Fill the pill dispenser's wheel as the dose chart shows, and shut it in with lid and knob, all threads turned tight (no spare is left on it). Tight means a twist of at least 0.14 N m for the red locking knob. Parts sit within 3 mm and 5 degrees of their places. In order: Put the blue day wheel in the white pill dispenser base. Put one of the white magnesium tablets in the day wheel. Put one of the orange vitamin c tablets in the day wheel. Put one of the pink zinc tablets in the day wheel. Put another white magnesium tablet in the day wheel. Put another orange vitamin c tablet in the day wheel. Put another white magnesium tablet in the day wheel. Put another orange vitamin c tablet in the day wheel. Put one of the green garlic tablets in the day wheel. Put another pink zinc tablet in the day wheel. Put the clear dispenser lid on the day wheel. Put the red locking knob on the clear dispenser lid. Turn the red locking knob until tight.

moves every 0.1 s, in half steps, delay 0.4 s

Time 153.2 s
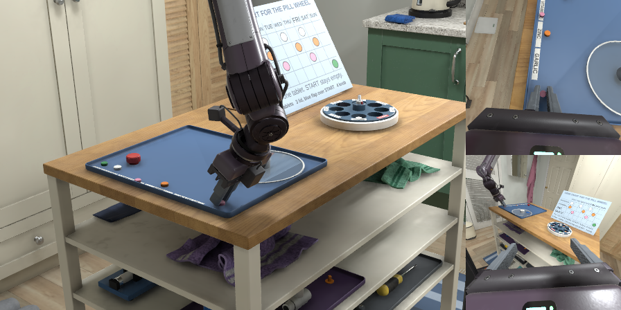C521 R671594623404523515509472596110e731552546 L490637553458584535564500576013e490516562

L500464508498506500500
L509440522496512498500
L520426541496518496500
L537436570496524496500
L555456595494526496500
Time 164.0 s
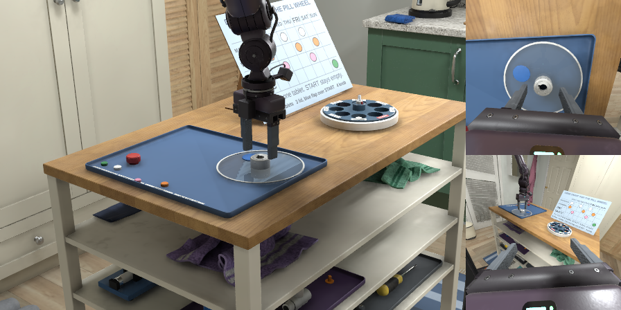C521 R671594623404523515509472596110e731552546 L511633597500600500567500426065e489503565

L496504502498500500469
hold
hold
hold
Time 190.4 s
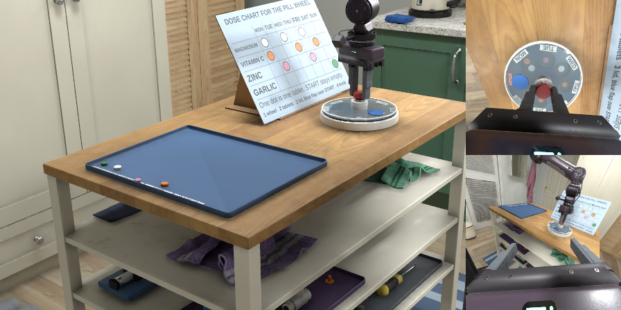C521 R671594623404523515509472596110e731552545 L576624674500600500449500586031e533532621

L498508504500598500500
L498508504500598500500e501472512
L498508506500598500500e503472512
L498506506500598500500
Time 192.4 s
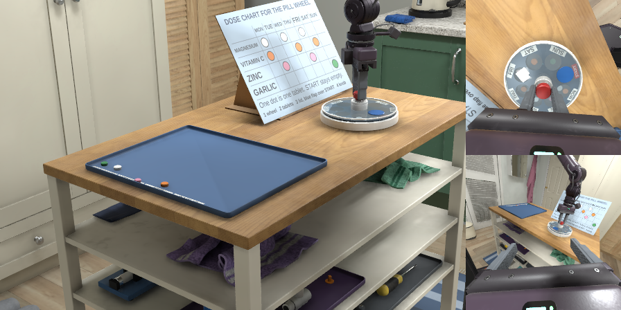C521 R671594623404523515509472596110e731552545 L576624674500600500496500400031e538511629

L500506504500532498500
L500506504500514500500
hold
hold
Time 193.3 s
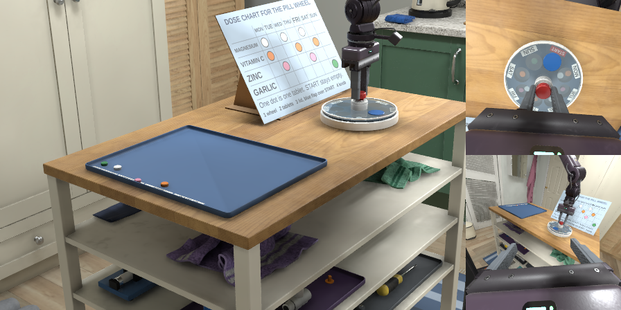C521 R671594623404523515509472596110e731552545 L576624674499600500441500420030e541507631

hold
L496504502500490500500
L498504504500476500500
L498504504500458500500
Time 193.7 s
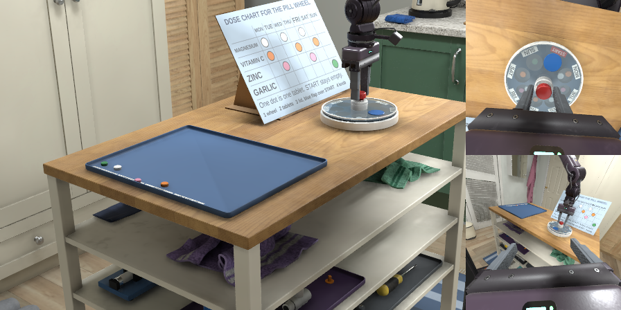C521 R671594623404523515509472596110e731552545 L576625674500600500441500419043e541507631

L498504504500438498500
L498504504500420498500
L498504502498406500500
L498504504498396500500
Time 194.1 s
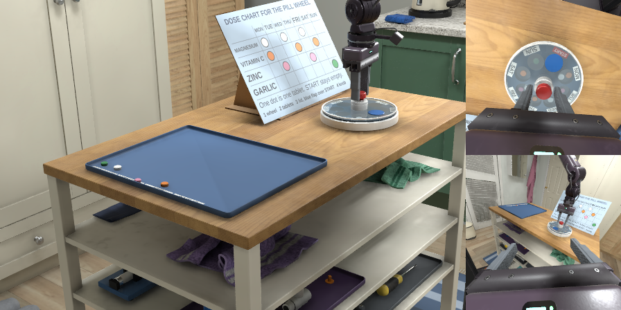C521 R671594623404523515509472596110e731552545 L576625674500600500452500413044e540508630

L500506504500394500500
L498506502500392500500
L498504502500392500500e492512494
L498504504500392500500
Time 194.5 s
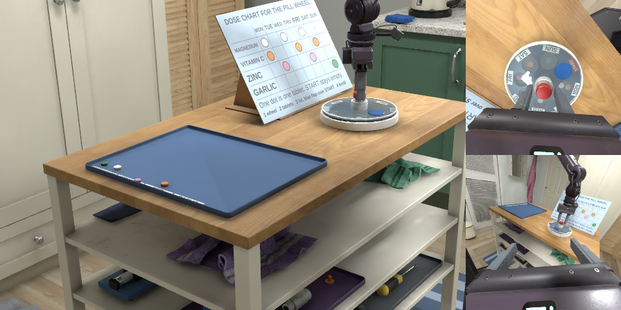C521 R671594623404523515509472596110e731552545 L576624674500600500513500401044e537513628

L498506504500392500500
L498506504500394500500
L500504504500394500500
L500504504500392498500
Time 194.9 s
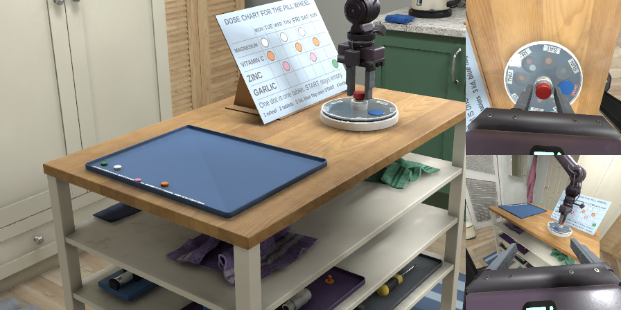C521 R671594623404523515509472596110e731552545 L576624674500600500582500442044e535518627

L498506504500392498500
L496506502498394500500
L498504504498394500500
L500504504500392500500
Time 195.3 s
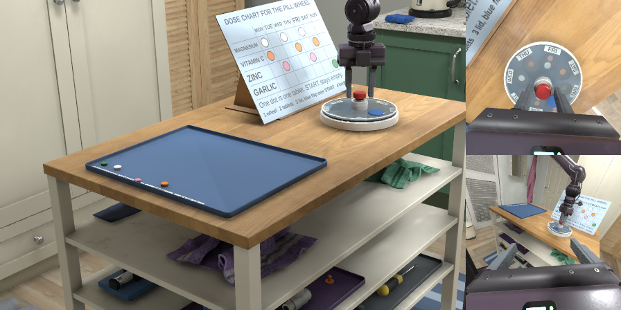C521 R671594623404523515509472596110e731552545 L576624674500600500600500510044e534522625

L500506504500392500500e500512494
L498506504500392500500
L498504504498392500500
L498506502498400500500
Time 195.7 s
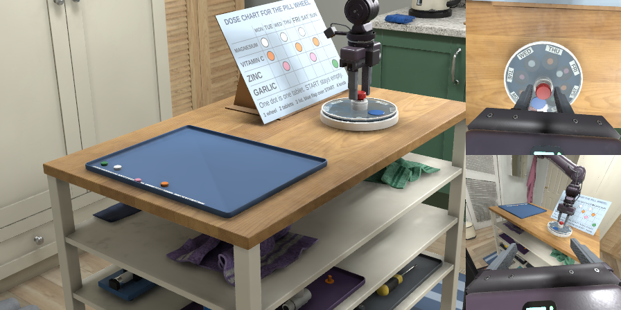C521 R671594623404523515509472596110e731552545 L576624674500600500552500585044e533528622

L500506504500414500500
L500506504500430500500
L498504504500448498500
L498504504500468498500
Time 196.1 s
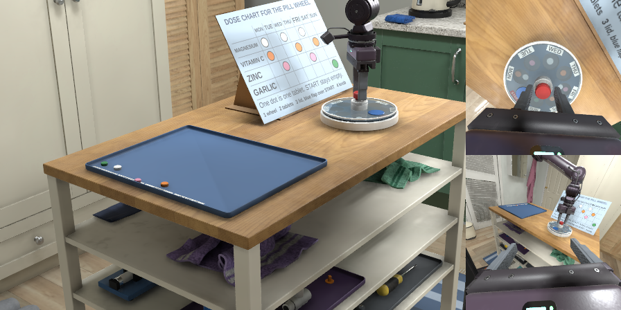C521 R671594623404523515509472596110e731552545 L576624674500600500474500596044e533532621

hold
hold
hold
L500506504500500500492
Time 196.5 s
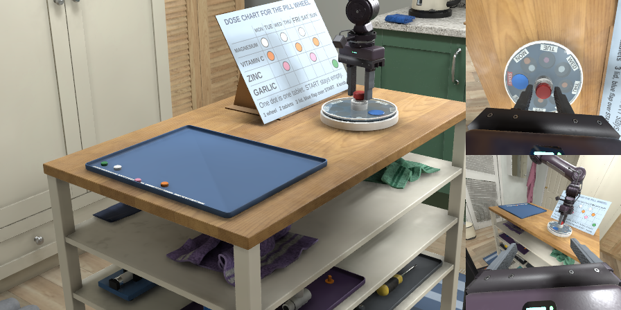C521 R671594623404523515509472596110e731552545 L576624674500600500432500573044e533534620

hold
L498504502
hold
L498506504498500500500
L498506504498500500492
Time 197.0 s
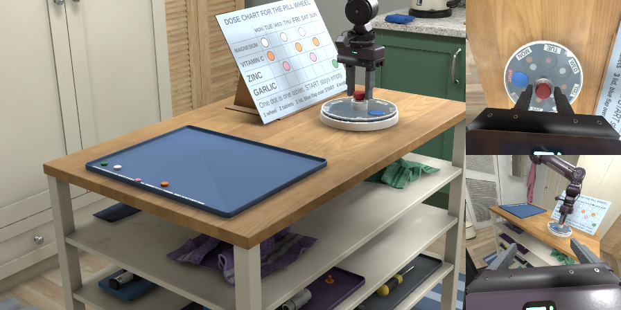C521 R671594623404523515509472596110e731552545 L576624674500600501430500571044e533534620

hold
L498504504500500500492
hold
hold
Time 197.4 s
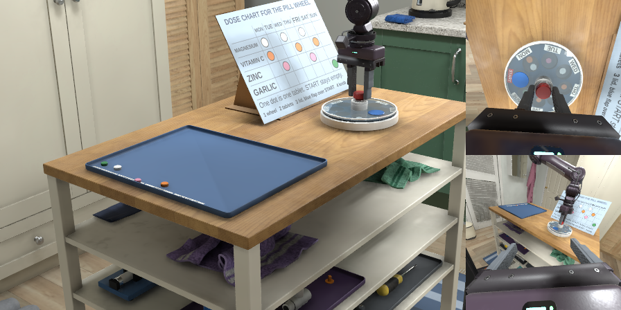C521 R671594623404523515509472596110e731552545 L576624674500600500430500571032e534534620

L498504504500508500500
L498506504500524500500
L498506504500544500500
L498506504500562500500
L498506504500576500500
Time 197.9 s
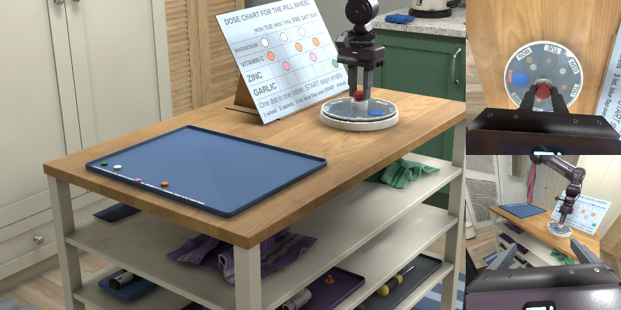C521 R671594623404523515509472596110e731552545 L576624674500600500431500572031e533534620

L498506504500588500500e498478510
L498506504500596500500
L498506504500598500500
L498506504500600500500
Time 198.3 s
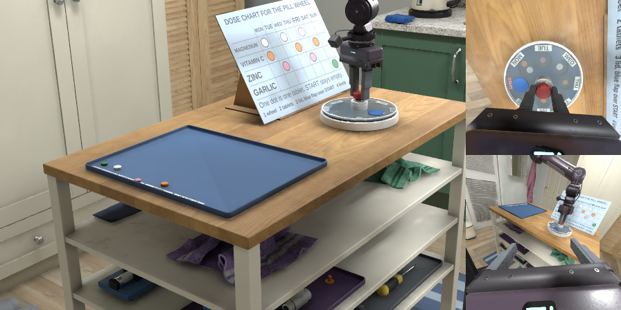C521 R671594623404523515509472596110e731552545 L576624674500600500462500593031e533532621

L498506504500600500500
L498506504500598500500
L498506506500598500500
L498506506500598500500
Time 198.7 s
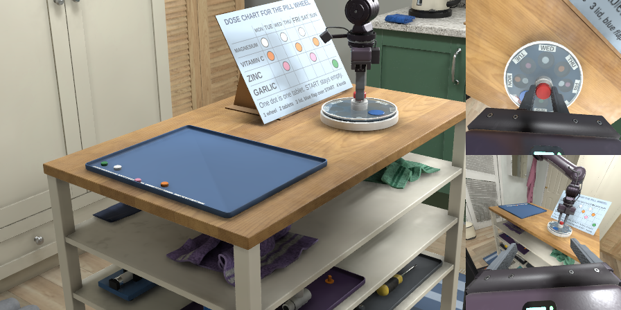C521 R671594623404523515509472596110e731552545 L576624674500600500533500594031e533528623

L498506506500598500500
L498506506500598500500e505470512
L500506506500598500500
L500506506500600500500
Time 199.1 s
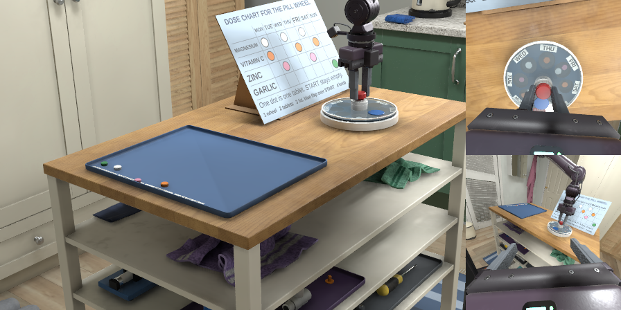C521 R671594623404523515509472596110e731552545 L576625674500600500584500554031e534525624

L500506506500598500500
L500506506500598500500
L500506506500598498500
L500506506500598498500
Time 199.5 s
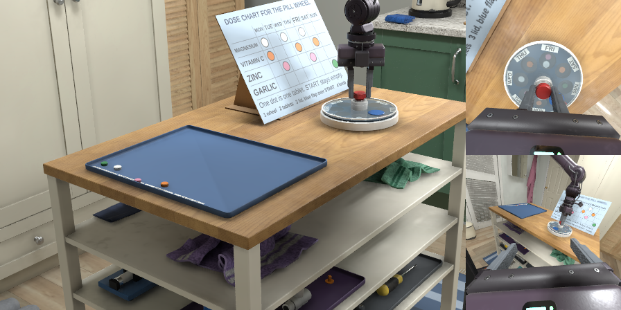C521 R671594623404523515509472596110e731552545 L576625674500600500598500483031e535520626

L500506506500600500500
L500506506500600500500
L500506506500598500500
L500506504500592500500
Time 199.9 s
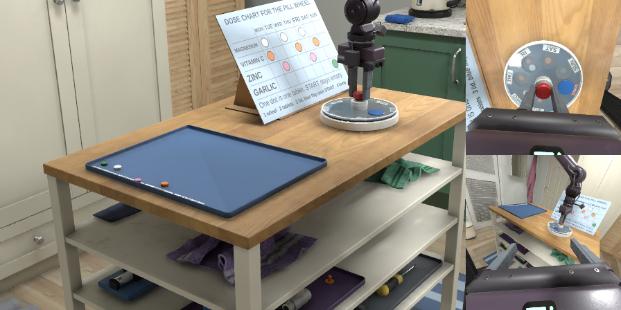C521 R671594623404523515509472596110e731552545 L576625674500600500553500415031e537515628

L500504504500584498500
L500504504500570500500
L500504504500552500500e514472505
L500504504500532500500
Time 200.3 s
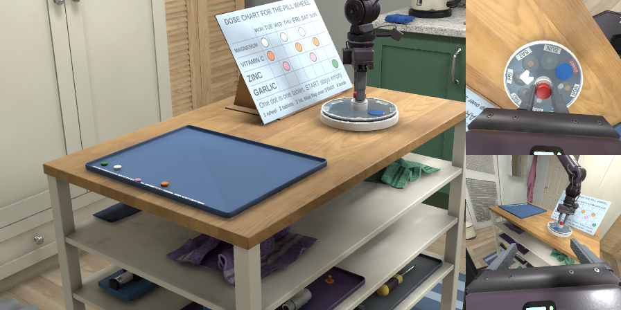C521 R671594623404523515509472596110e731552545 L576625674500600500480500402031e540510630

hold
hold
L500504504500500498512
hold
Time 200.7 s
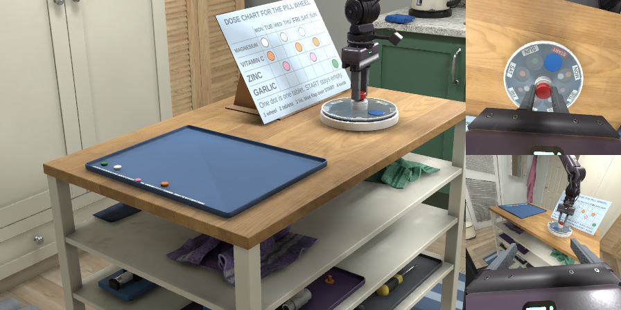C521 R671594623404523515509472596110e731552545 L576625674500600500440500420031e541507631

hold
hold
L498506504500496500500
L496506504500484500500
